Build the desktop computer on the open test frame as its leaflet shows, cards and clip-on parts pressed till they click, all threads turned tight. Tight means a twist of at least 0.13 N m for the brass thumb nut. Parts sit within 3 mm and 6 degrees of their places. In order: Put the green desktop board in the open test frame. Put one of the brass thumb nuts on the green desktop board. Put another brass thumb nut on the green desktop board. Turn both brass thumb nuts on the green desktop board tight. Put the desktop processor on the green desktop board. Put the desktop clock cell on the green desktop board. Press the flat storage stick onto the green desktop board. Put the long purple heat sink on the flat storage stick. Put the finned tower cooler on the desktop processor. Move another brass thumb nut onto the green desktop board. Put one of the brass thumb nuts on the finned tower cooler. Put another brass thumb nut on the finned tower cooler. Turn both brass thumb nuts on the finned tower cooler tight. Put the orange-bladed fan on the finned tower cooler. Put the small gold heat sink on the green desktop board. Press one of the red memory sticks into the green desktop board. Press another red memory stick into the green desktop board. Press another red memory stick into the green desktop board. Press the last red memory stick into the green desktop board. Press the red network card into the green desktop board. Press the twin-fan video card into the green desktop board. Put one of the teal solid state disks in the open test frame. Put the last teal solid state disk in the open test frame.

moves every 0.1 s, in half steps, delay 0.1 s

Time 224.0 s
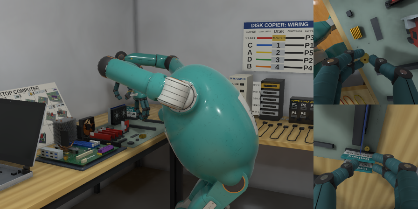C512 R453598769502600500404502528024t500479646i512520646m488520647e525549771 L485606683514599490438517577007t500514645i512490646m488490646e453537619

L521388460500460506500e515414449
L521388460500460504500
L519390459500460504500
L515394454500458504500
L499404441501456504500
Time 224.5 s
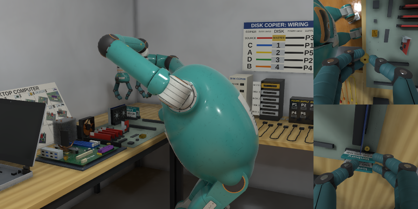C512 R453598769502600500404502528024t500479646i512520646m488520647e525549771 L491573671510599496411511545007t500514645i512490646m488490646e458512602

L480420424501452504500e498468411
L456452412501454504500e483494398
L436480404501456504500
L429494403501458502500
L429498403501460502500
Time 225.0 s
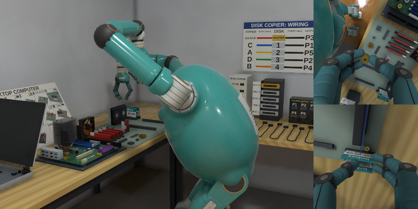C512 R453598769502600500404502528024t500479646i512520646m488520647e525549771 L483558652508600501401508509007t500514645i512490646m488490646e456508580

L429500403501460502500
L430502405503460501500
L430502405503460501500
L427500403503460501500e530526397
L430500405503460501500
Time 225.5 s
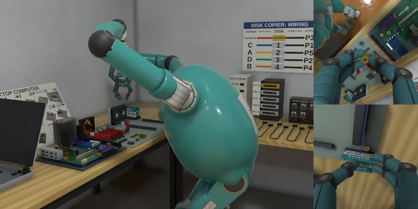C512 R453598769502600500404502528024t500479646i512520646m488520647e525549771 L464558626506600507405507471007t500514645i512490646m488490646e458515549

L430502405503460501500
L426516410504456499500
L424534422504454499500
L428564450504454499500
L434586478506454498500
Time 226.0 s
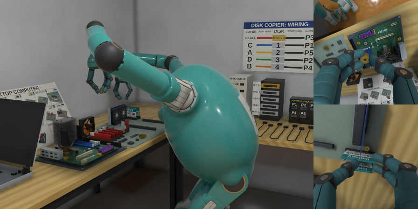C512 R453598769502600500404502528024t500479646i512520646m488520647e525549771 L444562601503599512423510437007t500514645i512490646m488490646e467525527

L439600497506456498500e494528489
L445604506506460498500e487526499
L449606511506462498500e482528503
L449608513506460498500e476530509
L451608512506462498500e475530512
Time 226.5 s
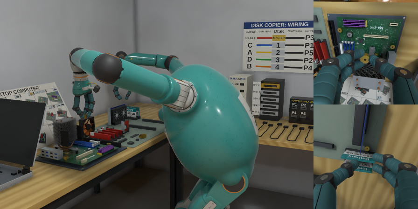C512 R453598769502600500404502528024t500479646i512520646m488520647e525549771 L427591600500598518458516411007t500514645i512490646m488490646e463535525

L455606511507466497500
L471596507506478498500
L484576504502488499500
L495542504
hold
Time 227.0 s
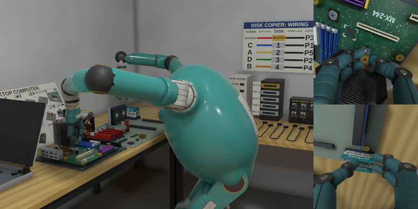C512 R453598769502600500404502528024t500479646i512520646m488520647e525549771 L418614601498598521478520404007t500514645i512490646m488490646e458541527

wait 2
L500500500
hold
L501500502
L501500504496500500500
L502500506491500499500
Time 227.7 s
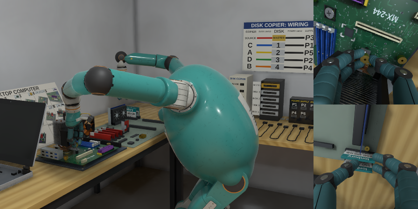C512 R453598769502600500404502528024t500479646i512520646m488520647e525549771 L418616601498598521479520404007t500514645i512490646m488490646e458542527

L500500506491500499500
L500502504494500500500
L501504502
L500506500
L500506500
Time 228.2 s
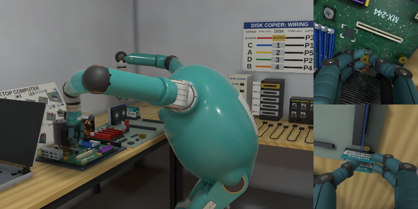C512 R453598769502600500404502528024t500479646i512520646m488520647e525549771 L419617603498599515478514403007t500514645i512490646m488490646e455542530

L500506500
L500508500
L500508500
L500510500499500498500
hold
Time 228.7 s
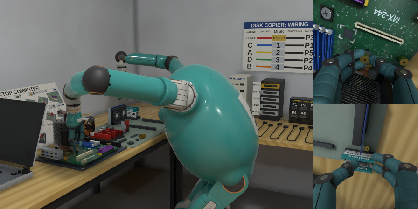C512 R453598769502600500404502528024t500479646i512520646m488520647e525549771 L419619603498599515478514403006t500513645i512490646m488490646e455542530

L500500500
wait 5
Rt500501500m500499500
R499504503501500497500t500503499i500499500m500498500
R499510503500500496500t500507498i500496499m500495499
R499516503t500501500i500498500m500499500
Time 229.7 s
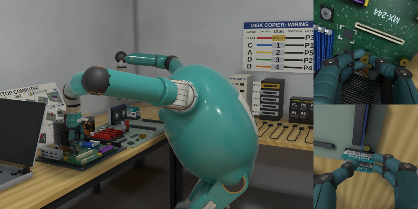C512 R453598769503600500404503529022t500480645i512520646m488519647e525549771 L419619603498599515478514403006t500513645i512490646m488490646e455542530

R501522502t500498500
R500528500t500497501
R500534500
R500540500m500501500
R500540500
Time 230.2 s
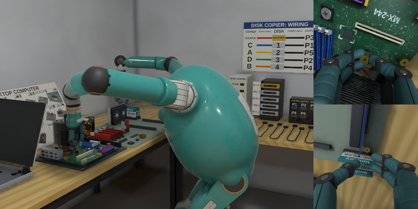C512 R453604770504600500404504528020t500481645i512518646m488518646e525551771 L419619603498599515478514403006t500513645i512490646m488490646e455542530

R499540498
R499536498
R500532500
R501524502
R500514500
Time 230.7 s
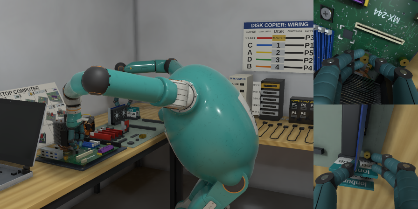C512 R453615769504600500404504528021t500481645i512518646m488518646e525553772 L419619603498599515478514403006t500513645i512490646m488490646e455542530

hold
R500500500
hold
hold
R498504501
R499508503497498499500
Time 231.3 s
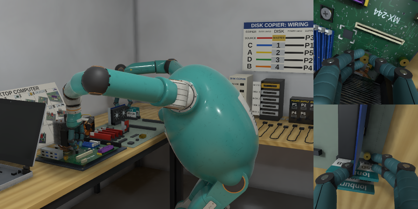C512 R453616770504600500404504528021t500481645i512518646m488518646e525554772 L419619603498599515478514403006t500513645i512490646m488490646e455542530

R500512500
R500512500
R500512500
R500512500
R500512500
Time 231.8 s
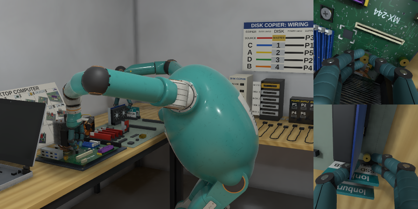C512 R453619770505600499404505527021t500481645i512518646m488518646e524555772 L419619603498599515478514403006t500513645i512490646m488490646e455542530

R500512500 Lt500490496i500510496m500511495
R500512500
R500510500
R500510500
R500512500
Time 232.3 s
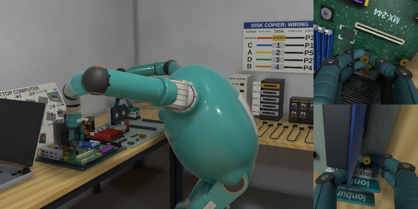C512 R453622770505600499404505527021t500481645i512518646m488518646e524556772 L419619603498599515478514403006t500513645i512490646m488490646e455542530

R500512500
R500512500
R500512500
R499512498
R499510498
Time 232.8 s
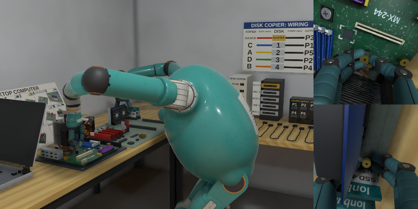C512 R453626770505600499404505527021t500481645i512518646m488518646e524557772 L419619603498599515478514403006t500513645i512490646m488490646e455542530

R500508500
hold
R498502501
hold
R500500500
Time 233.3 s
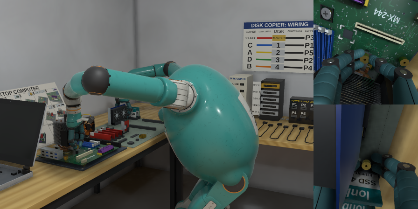C512 R453627770505600499404505527021t500481645i512518646m488518646e524557772 L419619603498599515478514403006t500513645i512490646m488490646e455542530

Rt500505500i500496500m500495500
hold
R500502500t500505500i500496500m500495500
Ri500495500m500499500
Rt500500499
Ri500495500
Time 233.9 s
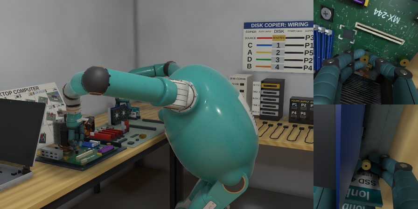C512 R453627770505600499404505527013t500485646i512513646m488515647e524557772 L419619603498599515478514403006t500513645i512490646m488490646e455542531

Ri500495500
Ri500495500
Rt500499501i500495500
Rt500502499i500499499m500497499
Rt500506498i500498498m500494498
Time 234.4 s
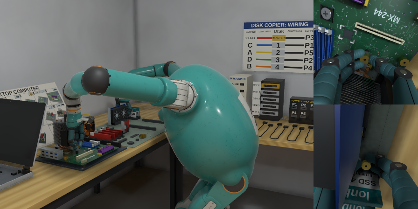C512 R453627770505600499404505527010t500484645i512506647m488515647e524557772 L419619603498599515478514403006t500513645i512490646m488490646e455542530

Rt500504499i500500499m500496499
Rt500504499i500499500m500495499
hold
Ri500499500m500494498
Rt500504499
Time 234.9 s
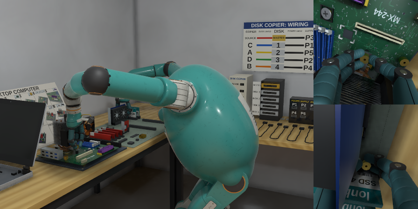C512 R453627770505600499404505527007t500485645i512505645m488514647e524557772 L419619603498599515478514403006t500513645i512490646m488490646e455542530

hold
Ri500499499m500494498
Rt500505498i500498499
R500498500m500493498
R500494500
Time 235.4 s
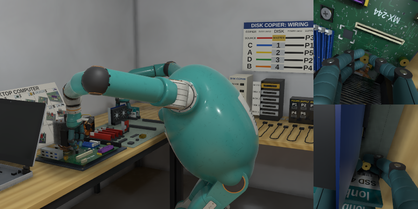C512 R453627770505600499404505527006t500486645i512503645m488514647e524557772 L419619603498599515478514403006t500513645i512490646m488490646e455542530

R500488500
R500484500t500503499i500501501m500494498
R498478501
R498468501
R500460500
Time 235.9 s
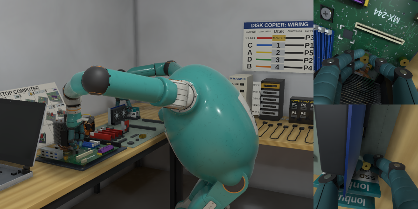C512 R453623770505600499404505527006t500486645i512504645m488514647e524556772 L419619603498599515478514403006t500513645i512490646m488490646e455542530

R502456499
R500452500
R500448500
R500446500
R500444500
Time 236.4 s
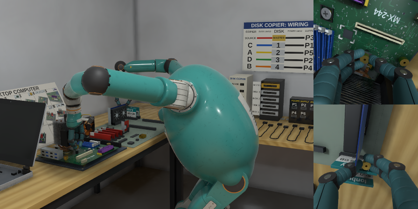C512 R453610770504600499404505527006t500486645i512504645m488514647e525553772 L419619603498599515478514403006t500513645i512490646m488490646e455542530

R500448500
R500458500
R500472500
R500488500
hold
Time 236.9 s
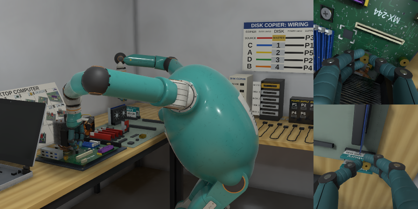C512 R453599770505600499404505528006t500486645i512504645m488514647e524551771 L419619603498599515478514403006t500513645i512490646m488490646e455542531

hold
R519502493502504499500 Lt500492497i500509496m500508496
R539502485502508499500 Lt500497499i500503499m500503499
R550502479501510502500 L500498500t500501500i500499500m500499500
R549504471499510503500 L500494500t500502500i500498500m500498500
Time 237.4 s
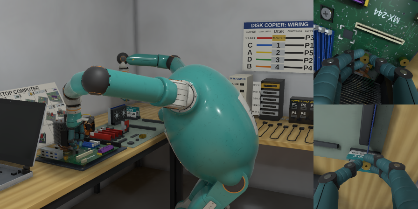C512 R458599768505600500405504531006t500486645i512504645m488514647e528548772 L419618603498599515478514403008t500514645i512489647m488489646e455542530

R546508463500510500500 L500472500t500503500i500497500m500497500
R542510458500510500500 L500446500500504500500t500504500i500496500m500497500
R536510454500510500500 L506430498499516503500t500508500i500490500m500490500
R530512450498510501500m500493497 L513422500497532503500t500505500i500492500m500492500
R525514448498510501500 L518416497495544504500
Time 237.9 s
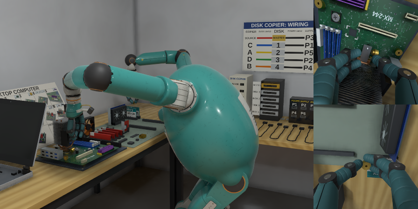C512 R469602757503600500408503540006t500486645i512504645m488514647e540540770 L420606602498599515470514405022t500521645i512482647m488482647e457539530

R523514447500510500500 L521414499496552506500
R520512445500510500500m500494498 L523412498496558506500
R521512447500510500500t500503499 L523412498495560504500e510470505
R521514447500510500500 L523412498495560504500e509470507
R521514447498510501500 L523412500497560503500e506472511
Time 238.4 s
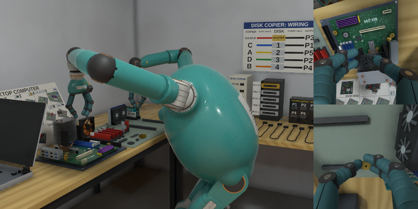C512 R475605742503600500413502549007t500485645i512504645m488514647e543538769 L425583602500599512427508432027t500522645i512478647m488478647e460532529

R518514446498510501500 L525414503497564503500e503474514
R516514445500510500500 L530418510497566503500
R513516444500510500500 L538430526494570502500
R511516445498510501500 L544446543496572501500
R507516446498510501500 L550466558497570503500
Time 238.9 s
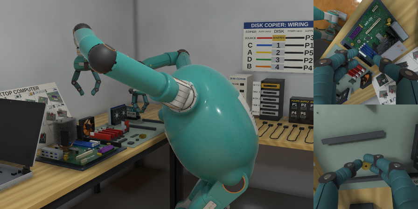C512 R480609727502600499418502557007t500485645i512504645m488514647e539540770 L434561606502600508401503487027t500522645i512478647m488478647e460525534

R505518445500510500500 L553484568499566503500
R500518444500510500500e445536506 L553496574498562501500e479482557
R496518444501510502500e441536503 L552502575498562501500
R496520444501508502500 L550512575500564500500
R497524446500508500500e428566497 L546524572499566498500
